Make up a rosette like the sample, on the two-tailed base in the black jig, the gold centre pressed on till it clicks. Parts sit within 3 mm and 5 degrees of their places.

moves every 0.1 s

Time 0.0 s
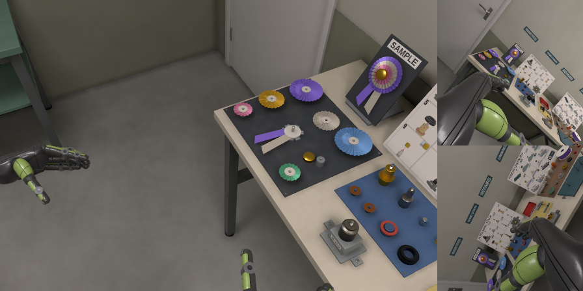C550 R522635308530505595590531470096t515488623i521606624m504606625r487607622l472604602e518658213 L421671377587518454455495411096t515512623i521394624m504394625r487393622l472396602e324718349

R500499499 L500499499
B502501498
B508504492
B516508485
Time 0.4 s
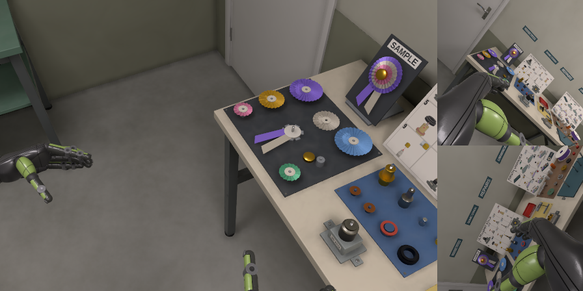C550 R522634308531505595590531469096t515488623i521606624m504606625r487607622l472604602e518658213 L423671377587518454454495411096t515512623i521394624m504394625r487393622l472396602e325718351

B524512478
B531516471
B539519463
B545521458
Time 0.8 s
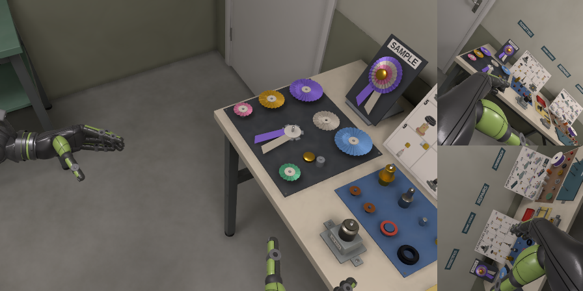C550 R532634312541505591586531460096t515488623i521606624m504606625r487607622l472604602e518658217 L440671391582517445445495417096t515512623i521394624m504394625r487393622l472396602e338718371

B550523453
B554525450
B558527446
B560528443
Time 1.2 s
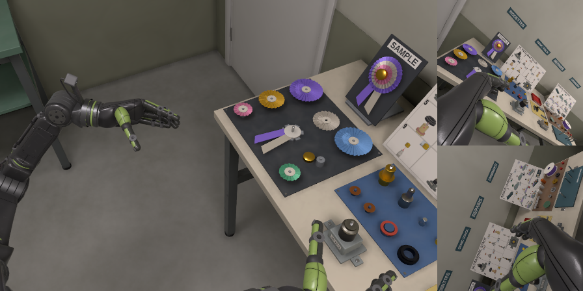C550 R548634316555505584579531447096t515488623i521606624m504606625r487607622l472604602e518658225 L470671409572517433432495427096t515512623i521394624m504394625r487393622l472396602e365718405

B561528442
B562528442
B562528443
B560527445
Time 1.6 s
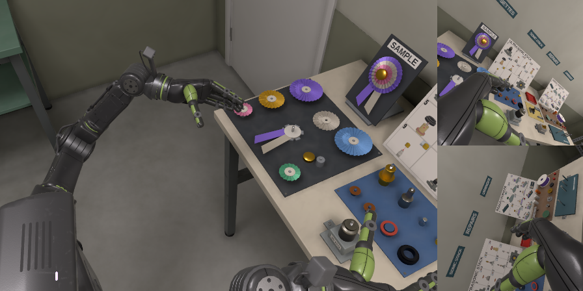C550 R566634318569505573568531434096t515488623i521606624m504606625r487607622l472604602e521658233 L506671423559517421420495440096t515512623i521394624m504394625r487393622l472396602e401718437

B557526447
B552524451
B548523454
B542520460
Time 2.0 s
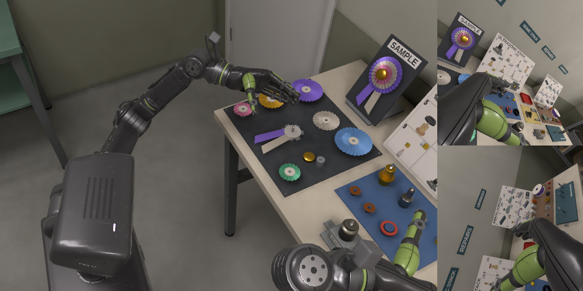C550 R582635317579505561557531424096t515488623i521606624m504606625r487607622l472604602e524658239 L538671430546517413412495453096t515512623i521394624m504394625r487393622l472396602e438718460

B535517467
B528514473
B521511480
B514507487
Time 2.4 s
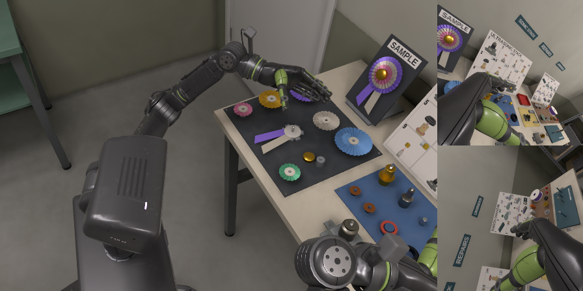C550 R589635315583505555551531420096t515488623i521606624m504606625r487607622l472604602e526658242 L554671431539517410409495459096t515512623i521394624m504394625r487393622l472396602e459718470

hold
hold
hold
hold
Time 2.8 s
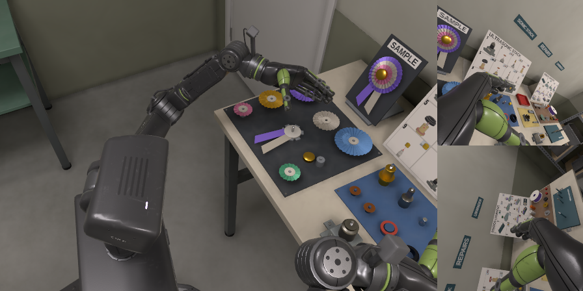C550 R589634314583505555551531420096t515488623i521606624m504606625r487607622l472604602e526658243 L554671431539518410409495460096t515512623i521394624m504394625r487393622l472396602e461718471

hold
hold
hold
hold
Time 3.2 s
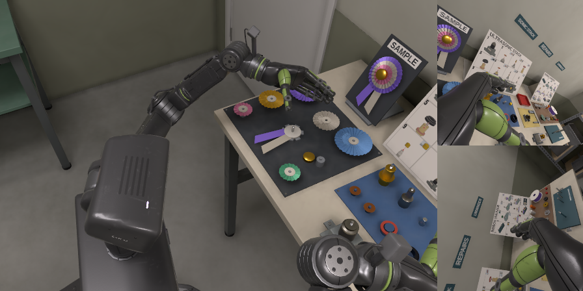C550 R590635315583505555551531420096t515488623i521606624m504606625r487607622l472604602e526658243 L555671431539517410409495460096t515512623i521394624m504394625r487393622l472396602e462718471

L499501501503499502500
L500504504506498505500
L500506507510497507500
L500509509512496509500
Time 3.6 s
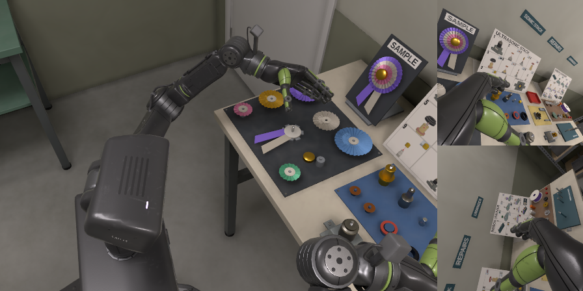C550 R590635315583505555551531420096t515488623i521606624m504606625r487607622l472604602e526658243 L555674434540531414411492456096t515512623i521394624m504394625r487393622l472396602e462715472

L501510510513495510500
L501510510514495510500
L501510510514495510500
L501510510514495510500
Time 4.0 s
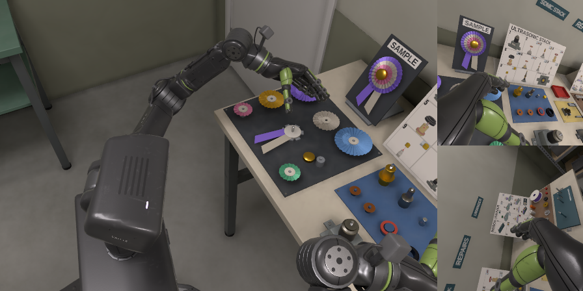C550 R590635315583505555551531420096t515488623i521606624m504606625r487607622l472604602e526658243 L555680439540553425416488447096t515512623i521394624m504394625r487393622l472396602e464708472

L501510509515496511500
L501511509515496511500
L501511509514495511500
L501511509514495510500
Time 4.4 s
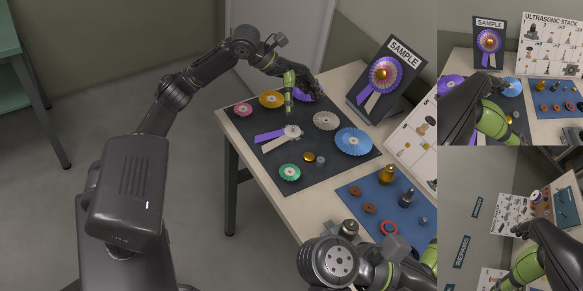C550 R590635315583505555551531420096t515488623i521606624m504606625r487607622l472604602e526658243 L556686444533574442422487439096t515512623i521394624m504394625r487393622l472396602e469703472

L501511509515495510500
L502511509515495511500
L502511509514496511500
L502511509514496510500
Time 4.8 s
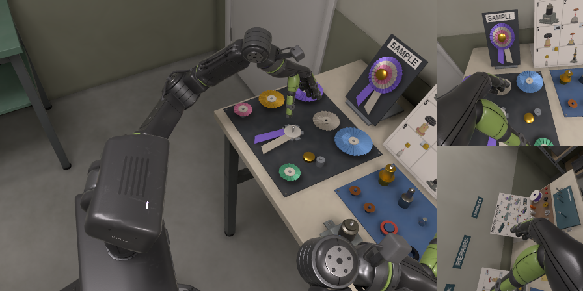C550 R590635315583505555551531420096t515488623i521606624m504606625r487607622l472604602e526658243 L556693450523589462429489431096t515512623i521394624m504394625r487393622l472396602e475699470

L502512510514495510500
L502514510514495510500
L502516510515495510500e507490498
Re499499499 L502519510515495511500e505490498
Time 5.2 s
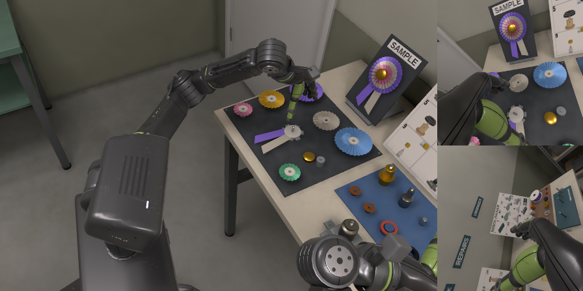C550 R590634315583505555551531420096t515488623i521606624m504606625r487607622l472604602e526658243 L557700455510598484436494424096t515512623i521394624m504394625r487393622l472396602e479696468

L502524512514495511500e506497497
L502530514513496510500
L502534515510497507500
L502536513507498505500
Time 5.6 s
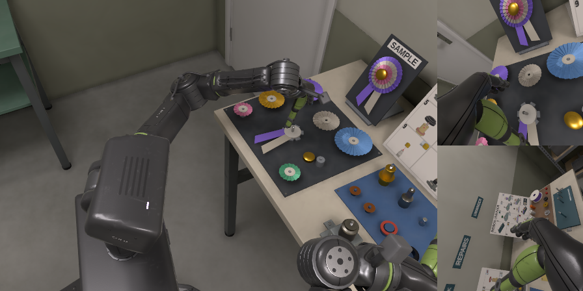C550 R590635314583505555551531420096t515488623i521606624m504606625r487607622l472604602e526658243 L558712461498600500440499420096t515512623i521394624m504394625r487393622l472396602e481697468

L501529510504499503500
L499520506
L499509502
L499502500
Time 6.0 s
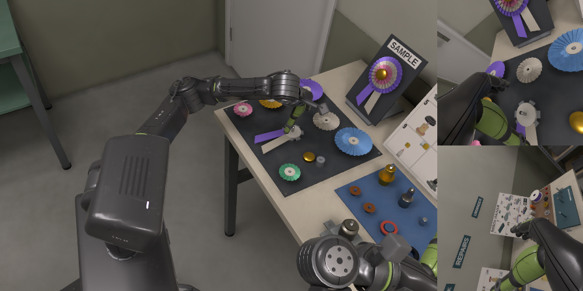C550 R590635315583505555551531420096t515488623i521606624m504606625r487607622l472604602e526658243 L558722465495600504441500419096t515512623i521394624m504394625r487393622l472396602e479701468

hold
hold
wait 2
L499497499
hold
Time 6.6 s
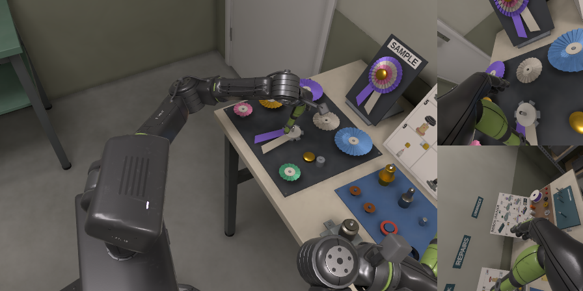C550 R590635315583505555551531420096t515488623i521606624m504606625r487607622l472604602e526658243 L558722465495600503441500419096t515512623i521394624m504394625r487393622l472396602e479701468

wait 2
Lt500501500i500498500
Lt500507497i500492496m500495498r500498499
Lt498514492i500486492m500487492r500491495l500495497
Lt500520488i500480487m500484489r500488492l499491494
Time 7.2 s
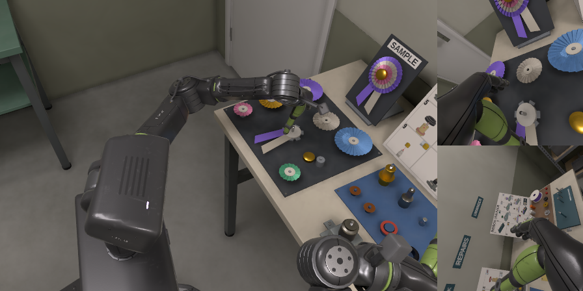C550 R590635315583505555551531420096t515488623i521606624m504606625r487607622l472604602e526658243 L558722465495600503441500419096t515518620i521390622m504389623r487390620l472395602e479701468

Lt500517487i500481485m500485488r500480486l498484486
Lt500511490i500489490r500485489l498484484
Lt500504495i500494494m500492494r500491492
Lt500502497m500495496r500496496
